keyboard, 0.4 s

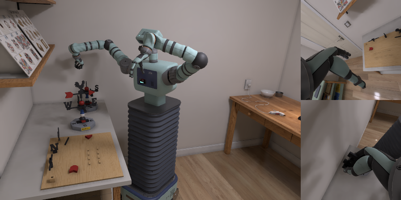R -616 442 1982, -59 71 39, 81 52 28, 11, tips 12 28 105, 18 50 106, 4 52 105. L -60 306 1249, 0 100 0, 62 0 78, 81, tips 13 10 103, 18 -89 104, 3 -90 105. Base. Camera 807, 1 34 94, 100 -4 0

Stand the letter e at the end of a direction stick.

R> d1 f43 w30 i1 q10 l12 x11
